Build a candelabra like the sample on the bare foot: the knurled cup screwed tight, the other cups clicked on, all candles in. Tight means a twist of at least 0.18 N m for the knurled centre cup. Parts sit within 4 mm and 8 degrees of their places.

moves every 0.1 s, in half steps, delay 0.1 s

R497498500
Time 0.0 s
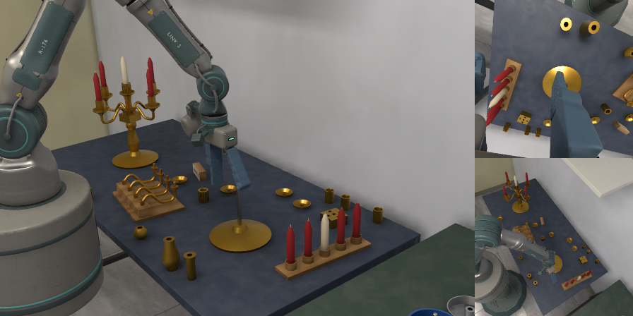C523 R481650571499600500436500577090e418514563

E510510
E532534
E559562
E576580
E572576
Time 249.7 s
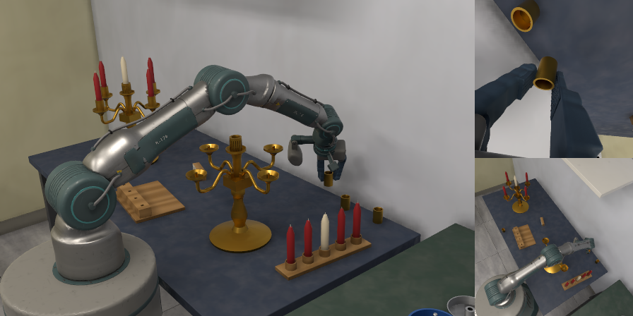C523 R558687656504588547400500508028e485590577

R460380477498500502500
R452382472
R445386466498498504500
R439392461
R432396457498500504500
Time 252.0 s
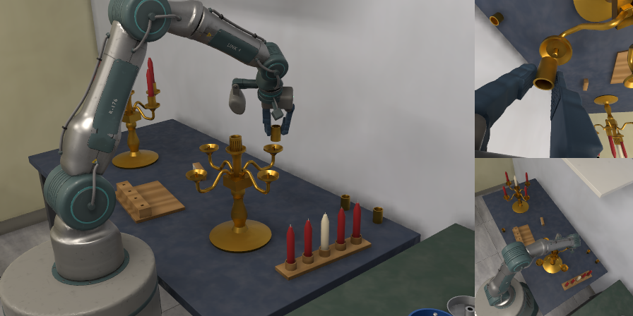C523 R516640630500589545400496508028e446541551

R493508493
R498506496
R498502498
hold
hold
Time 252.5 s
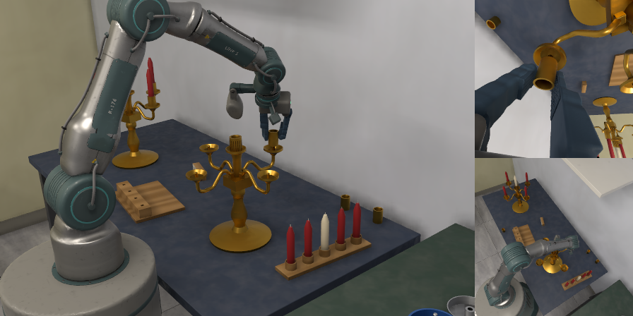C523 R515642629500590545400496508028e446540550

hold
R498500500
R498506500
R498510498
R498510498
R498510498
R498508498
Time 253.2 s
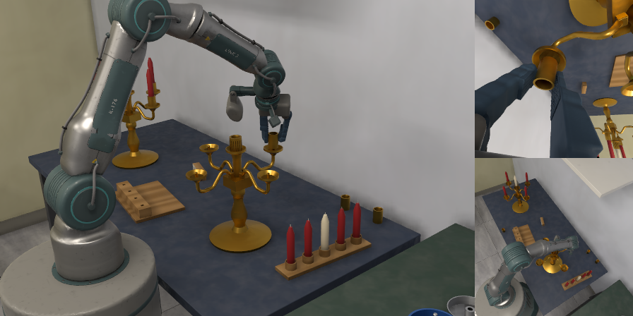C523 R515644629500589545400496508028e446541551

R498508498
R498506498
hold
hold
R498496498
hold
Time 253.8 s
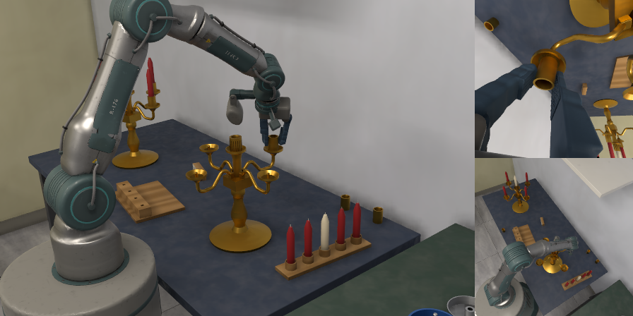C523 R515646629500589545400496508028e447541551

hold
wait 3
R498502498
R498508498
R496510498
R496512498
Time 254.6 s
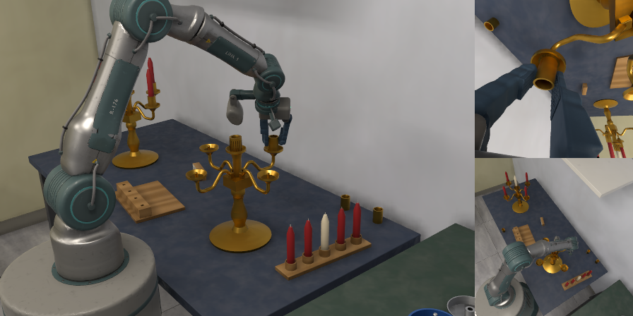C523 R515646629501589545400496508028e447541551

R496514498
R496516498
hold
hold
hold
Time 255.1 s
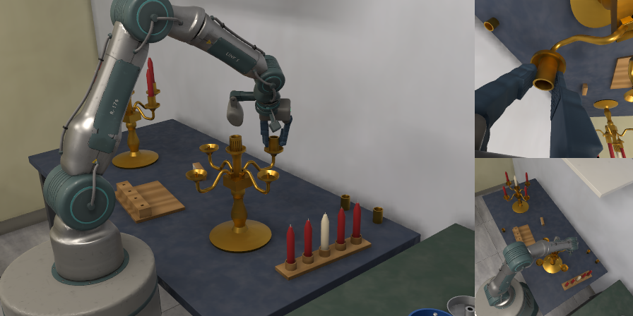C523 R515647629501589545400496508028e447541552

R494516497
R494518497
hold
hold
R494506499
R494500499
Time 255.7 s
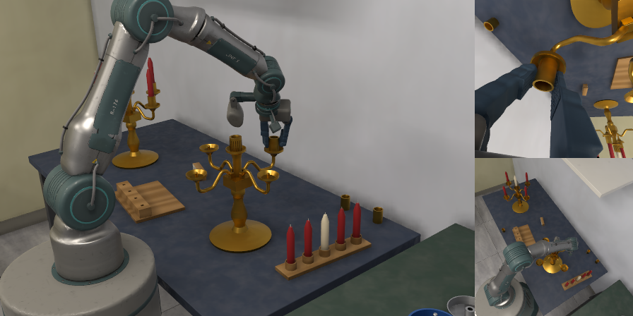C523 R515648629501589545400497508028e448542552

R494492499
R496486498
hold
hold
R498494498
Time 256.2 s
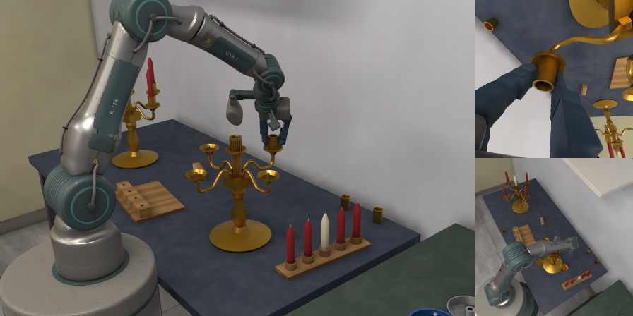C523 R515646629500589545400496508028e447541551

R498494498
hold
hold
R498502498
R498508498500500500512
R498508498
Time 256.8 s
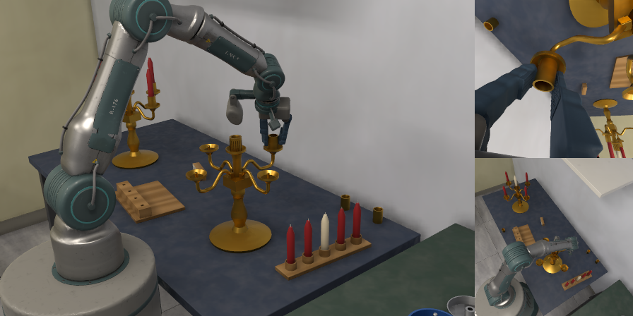C523 R515646629500589545400496508028e447541551

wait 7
R498498500
hold
hold
hold
R496480498
R494462499
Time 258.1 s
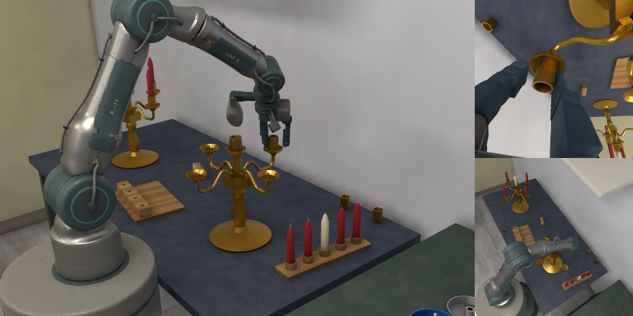C523 R515647629500589545400496508040e447541552

R494448499
R499446494
R518444482
R541448466500504500500
R570476453500506500500
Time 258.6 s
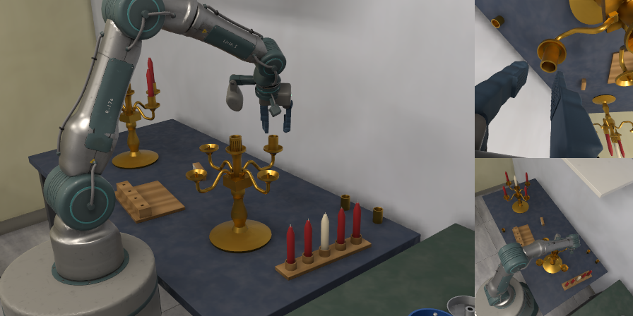C523 R516635627500589545400496509040e444539548

R593510450502508498500
R608542463502510498500
R608560478502512498500
R599574497500512498500
R589584513499512496505
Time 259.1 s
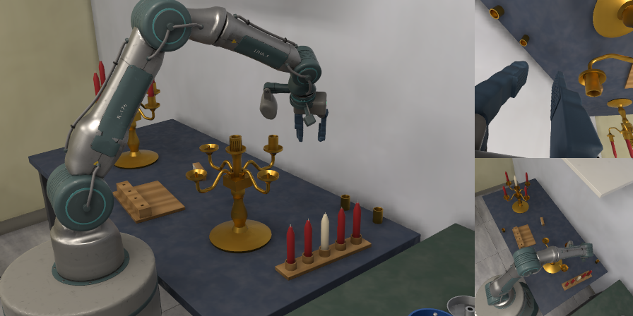C523 R541642618504589545401496516040e457545549

R579590530501512496500
R569596539501512496500
R558602546501512496500
R548604552501512496500
R537602554503512495500
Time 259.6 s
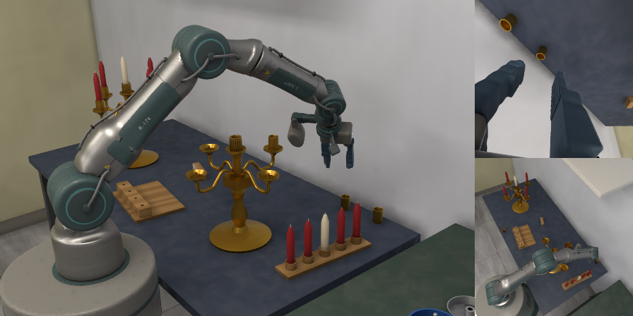C523 R560666626510589545403498526045e476563557

R529596552503510495500
R520584546501508496500
R514568537501506496500
R507552529501504497500
R503538522
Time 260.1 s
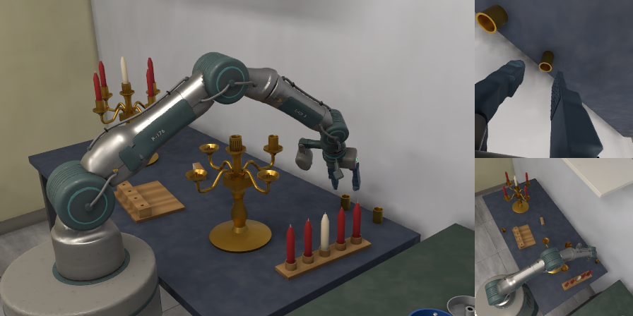C523 R567688637515588544406500533045e485581567

R500520513
R499506504
hold
hold
R501516510
R505534521
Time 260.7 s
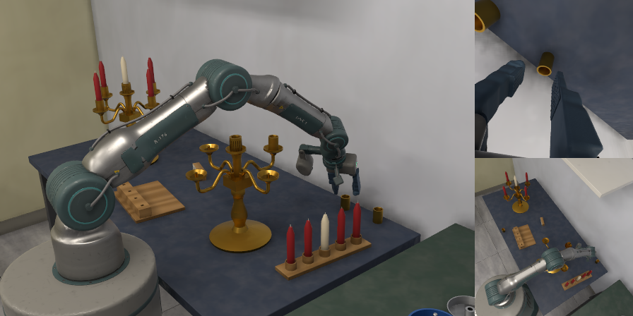C523 R567692639515588544406500533045e487585569

R508548529
R511546526
R509538520
R506528513
R504512507501502497500
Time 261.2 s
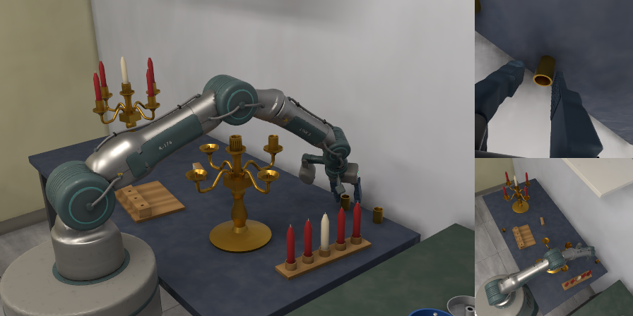C523 R570703645515588544406500533045e490597573

R503502501
hold
R499498498500500500500
R497498499500500500460
R497498499500500500460
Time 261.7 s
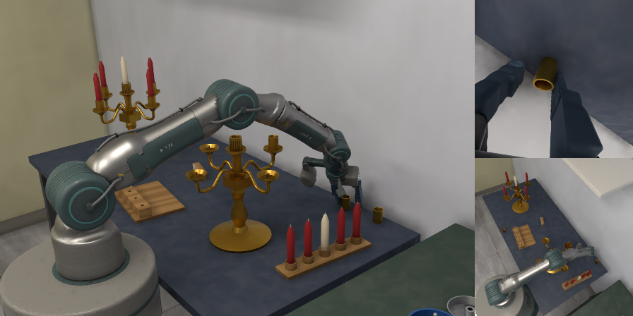C523 R571705646516588544406500534045e491599574

R497496499500500500460
R497496499500500500460
hold
hold
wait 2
R497484499
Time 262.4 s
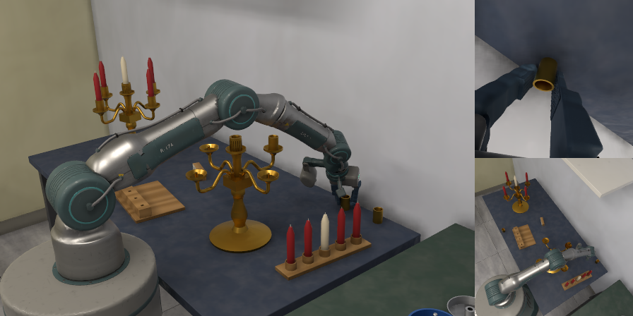C523 R571705646516588544406500534028e491599574

R497470499
R497462499
R497466499
hold
R497490499
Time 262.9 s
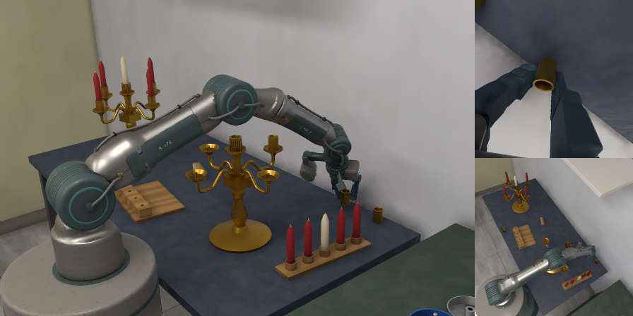C523 R571700646516588544406500534028e489595573

hold
hold
hold
R499478485
R500458470
R498442441
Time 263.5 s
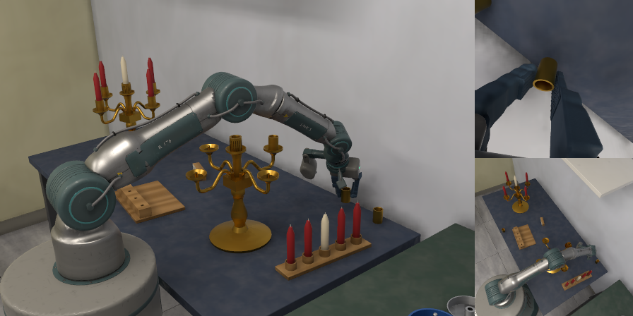C523 R571697644516588544406500534028e489594573

R491440420
R485438403
R475436399501500502500
R464434398
R454432402
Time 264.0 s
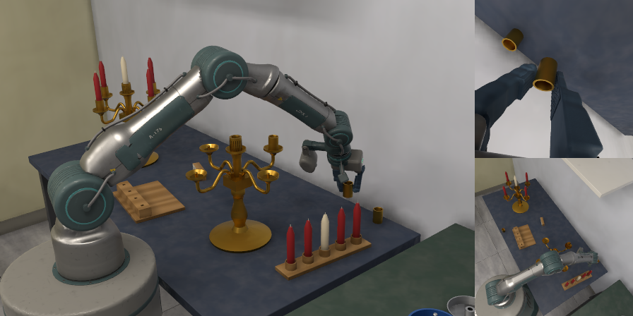C523 R568682623516588545406500534028e485576561

R446430409499498503500
R437428414
R431428420
R425426427501500502500
R420426435
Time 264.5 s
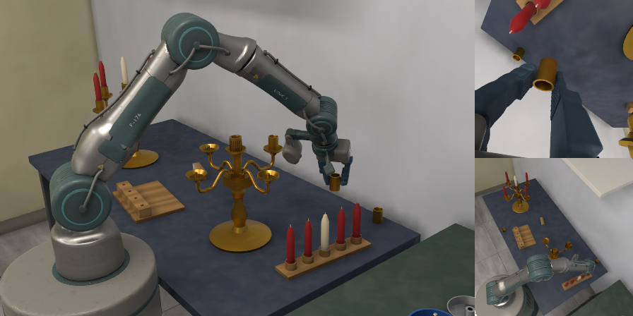C523 R554664601516587546406499534028e471555546

R415426441
R409426450499498503500
R406428458501498504500
R405432466
R406440475
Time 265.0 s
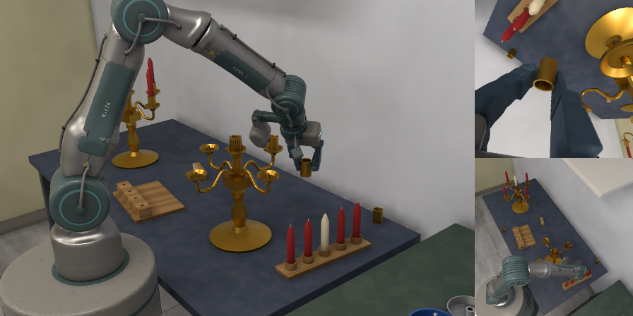C523 R532646587515587547406498534028e449538535

R415454484
R427470493
R446490498
R460502502
R477506502501500502500
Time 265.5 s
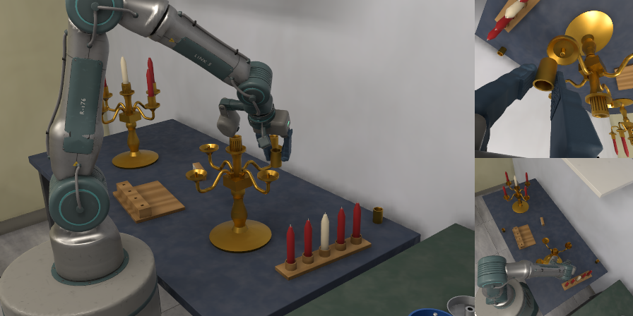C523 R515639584514587547406497534028e429532530

hold
hold
hold
hold
R489502493
R481506488
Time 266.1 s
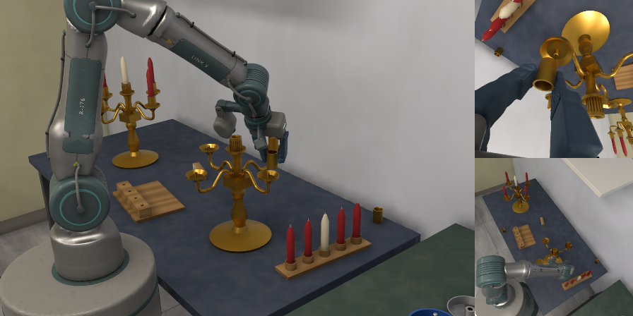C523 R513640584514587547406496534028e428531530

R481510490500500500500
R490510495
hold
R497500499
hold
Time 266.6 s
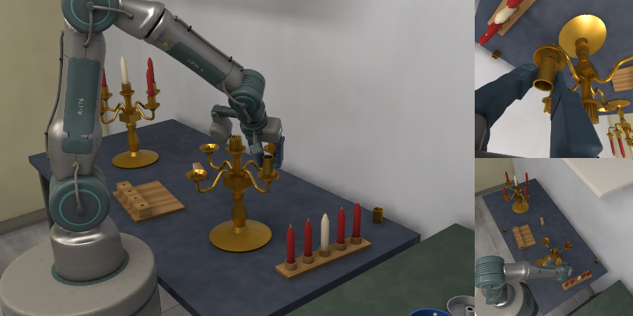C523 R510643583513587547406496534028e427531529

hold
R498498501
R498502501
R498506501
R497510499
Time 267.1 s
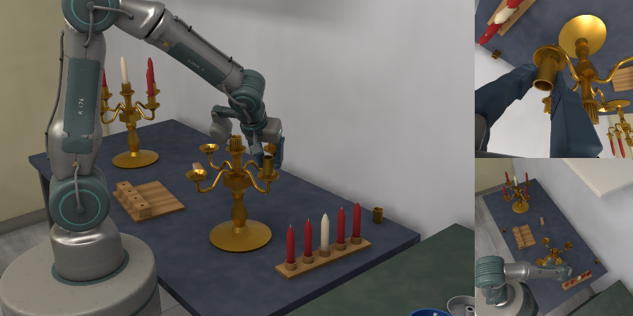C523 R510643583513587547406496534028e427531529

R497510499
R497510499
R496510500
R496510500
hold
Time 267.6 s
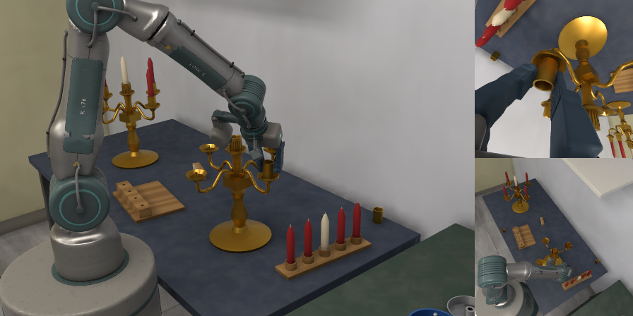C523 R510646583513587547406496534028e429532530

R498496501
hold
hold
hold
hold
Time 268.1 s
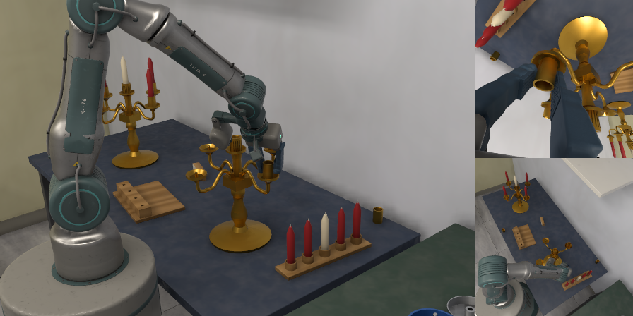C523 R510646583513587547406496534028e429532530

hold
R496502500
R496506500
R496510500
R496512501
R496514501
R496514501
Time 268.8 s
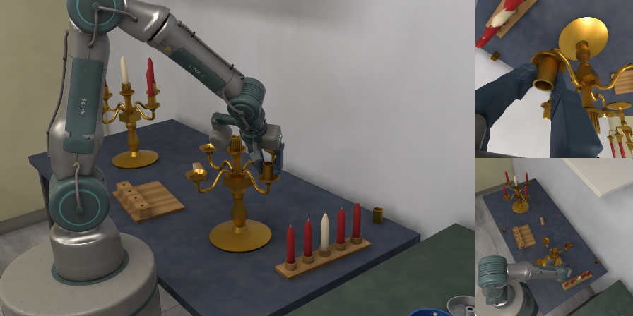C523 R510647583514587547406497534028e429532530

hold
hold
R497506503
R496498501
R496492501
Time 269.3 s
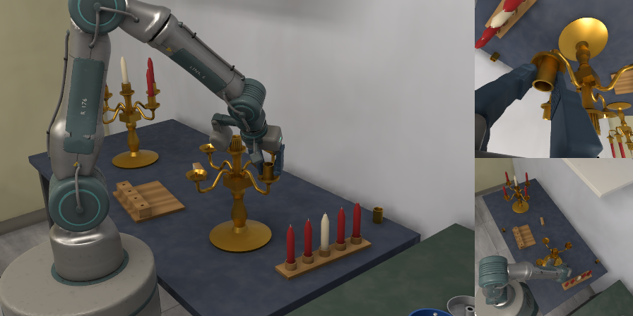C523 R510647583514587547406497533028e430532530

R496488501
R498488501
hold
hold
hold
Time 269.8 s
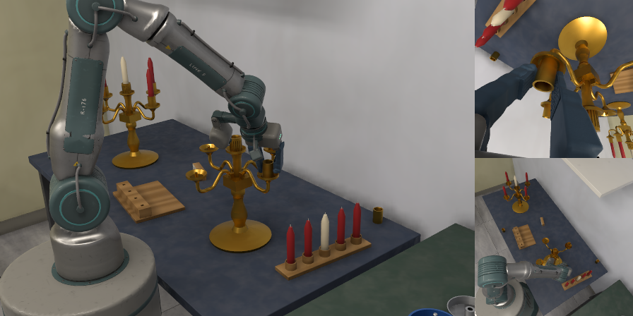C523 R510646583513587547406496533028e429532530

R497502499
R497508499500500500512
hold
hold
hold
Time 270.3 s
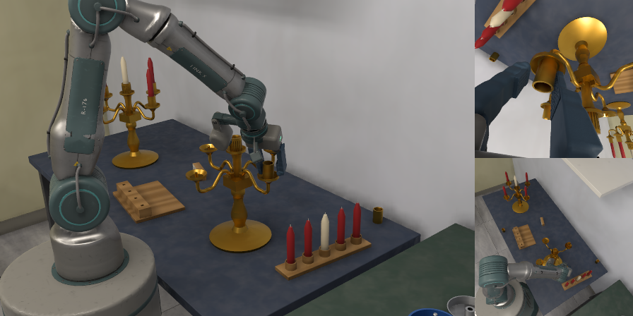C523 R510647583513587547406496533040e430532530

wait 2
R494482502
R493462503
R492448501
R498448501
R519450510500504500500
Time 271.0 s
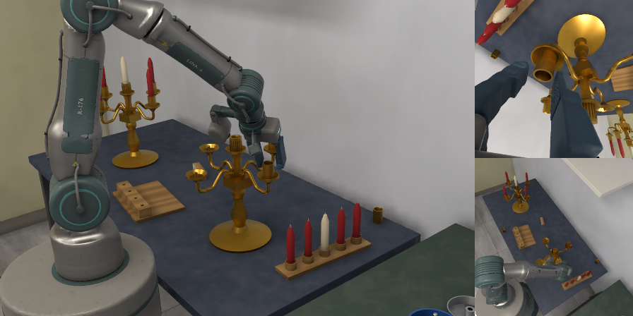C523 R509641583513587547406496534040e426531529

R539460520500508500500
R564498533500514500500
R584540542500520500500
R592568547499526498500
R591574547499528498500
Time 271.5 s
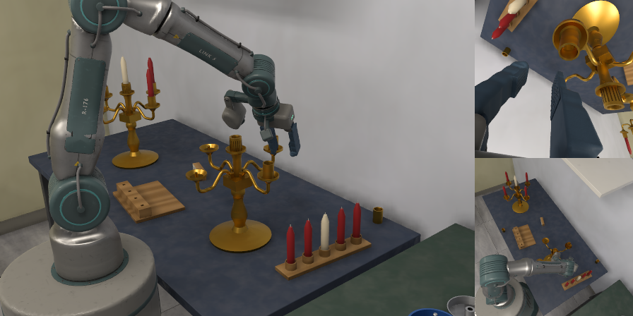C523 R521638589517588545409496542040e433533533

R588574545500530496500
R590574544500532496500
R591572545499532496500
R593570547499532498505
R595568548499532498500
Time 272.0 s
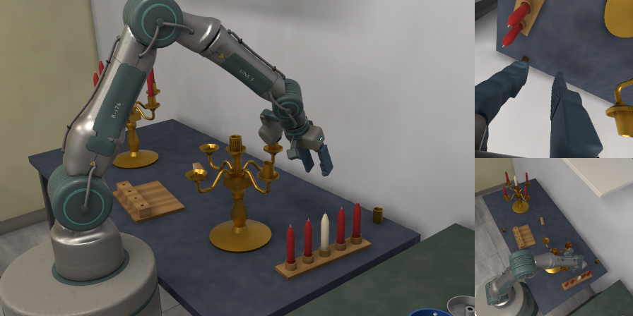C523 R543655600528588539422497562040e456544545

R596566547500532497500
R595564549498532496500
R593562548498530496500
R590562547500528497500
R584562541499524497500
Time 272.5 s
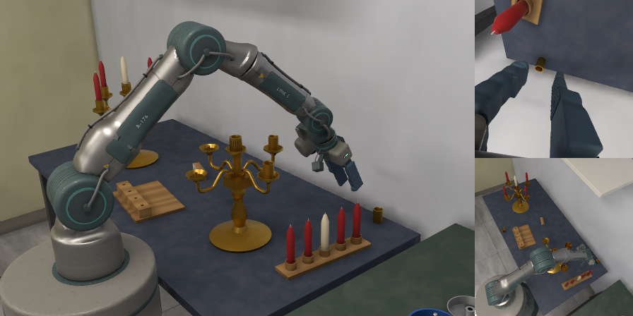C523 R570675613538589527443499582042e475563559

R567558532499520497500
R551552524500514496500
R534542516502508496500
R521534511501504498500
R511518505
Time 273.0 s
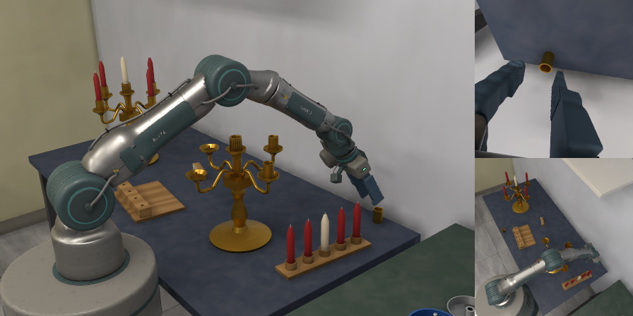C523 R586689621542589520456500590045e487583568

R502506501
hold
hold
hold
R507516508
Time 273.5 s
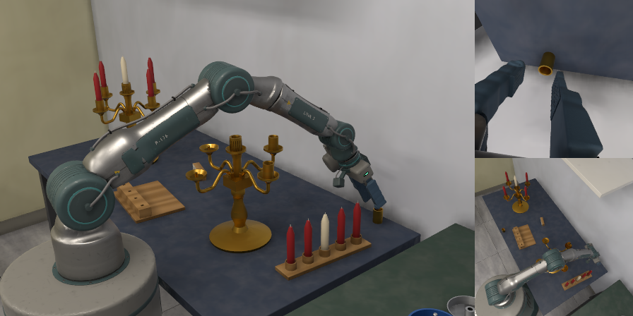C523 R588692622542588520457500590045e488586568

R516534512
R523550513
R524546510
R520538505
R514526502
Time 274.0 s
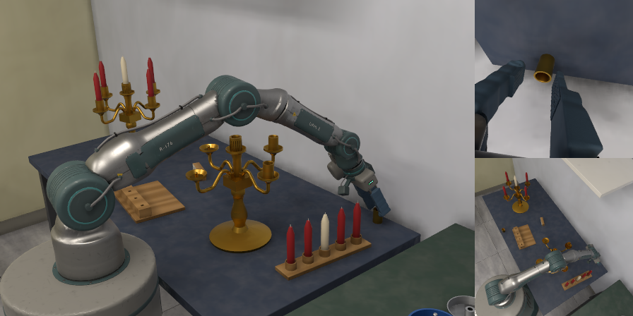C523 R592701624542589520457500590045e492597570

R507510499
hold
R498496499
R498498499
R498498499501500498460
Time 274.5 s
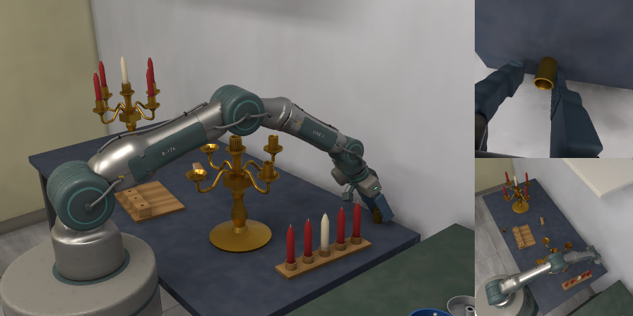C523 R594705624542588520457500590045e493601571

R498498499500500500460
R496496498500500500460
R498496499500500500461
hold
hold
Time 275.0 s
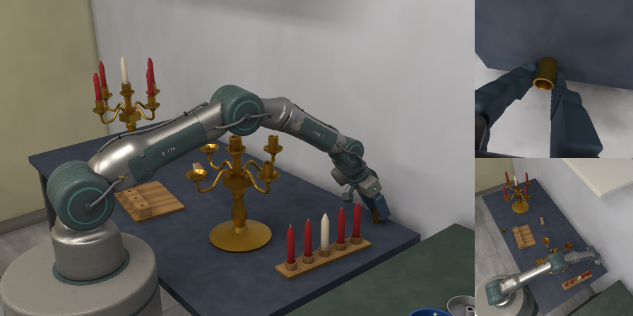C523 R595705624542588520457500590028e494601571

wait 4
R496496500
hold
hold
R497494501
hold
hold
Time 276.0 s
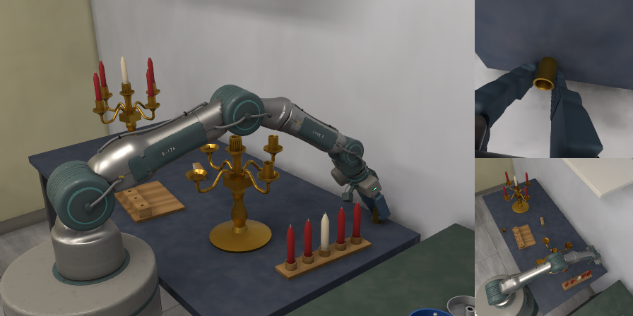C523 R594705624542588520457500590028e493601571

R498484499
R498472499
R496462498
R496466498
R496478500
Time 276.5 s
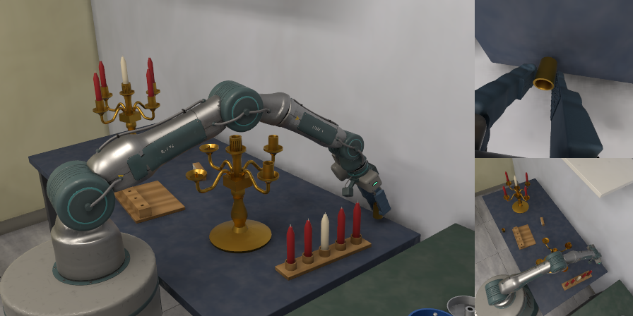C523 R595700624543588520457500590028e493599570

hold
R497496501
hold
R497492501
R493472505
R486448511
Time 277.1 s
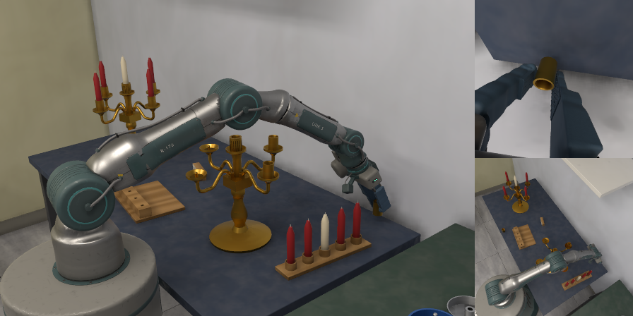C523 R594698625542588520457500590028e492597570

R472422522500502500500
R457408530500504500500
R444398540498506499500
R437398541498506499500
R428400542498506499500
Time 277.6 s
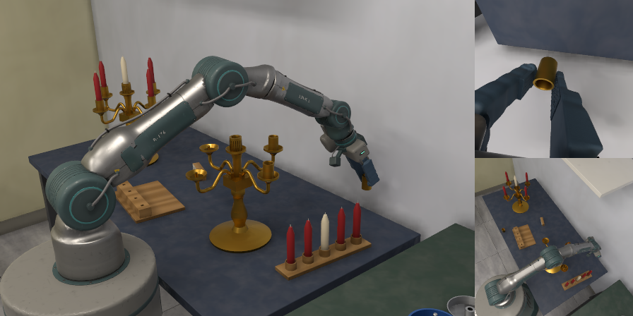C523 R585678632544588519460500592028e485584572

R423404540500506500500
R415408540500506500500
R411414536499506502500
R405418533499508502500
R400422530500508500500
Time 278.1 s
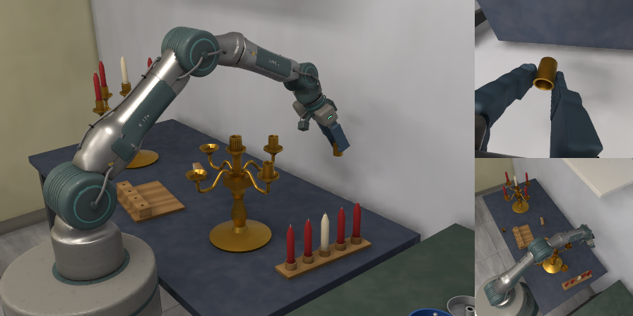C523 R565655642545588516465501594028e469566573

R396428527500508500500
R391436520497506501500
R387442516497506501500
R382448511500508500500
R379454505500508500500
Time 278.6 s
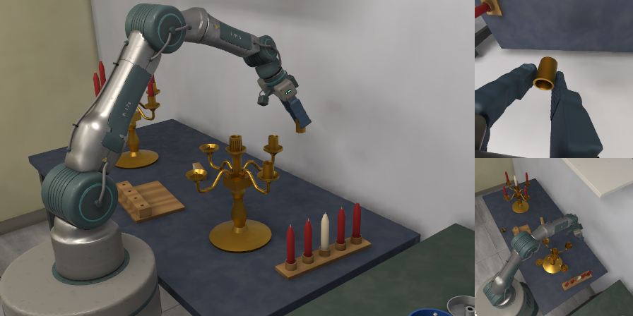C523 R538638648547588512471502596028e450552571

R377462498499508502500
R376472491499506502500
R376480484499506502500
R376488476498506501500
R378496469498506501500
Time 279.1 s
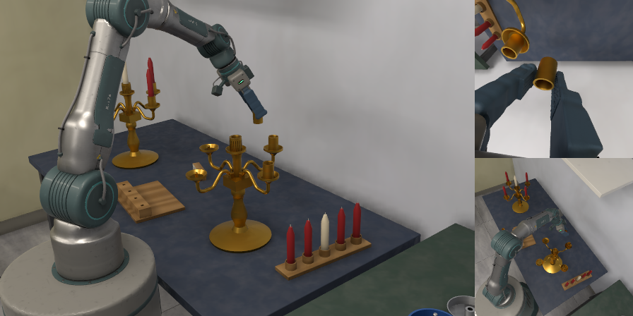C523 R510631647548587510477502597028e432541564

R384506461500506502500
R395514459500506502500
R415522459
R434528464498502502500
R455532470
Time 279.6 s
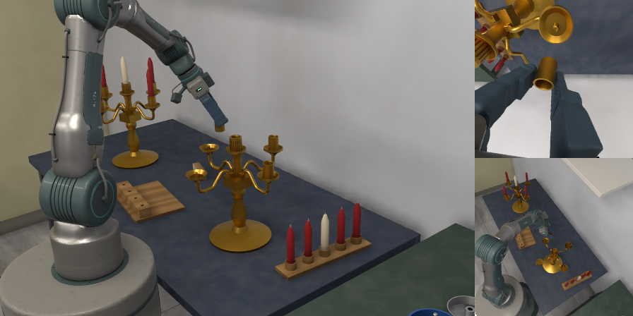C523 R481634637548587507481502598028e420535554

R472530480500502502500
R488520489
hold
hold
hold
